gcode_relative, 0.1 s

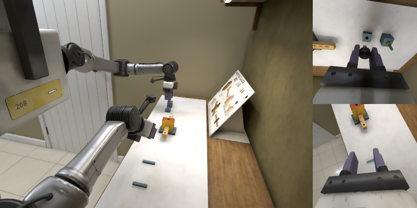R 442 87 163, 17 72 -67, 97 -23 0, 42. L 441 536 122, 0 1 -100, 7 100 1, 28. Base. Camera 603 -438 526, -21 88 -42, 97 25 3

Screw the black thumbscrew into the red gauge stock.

T2 G91 G1 X3.6 Y-20.2 Z5.8 A-0.1 B0.0 C7.1 S0.0
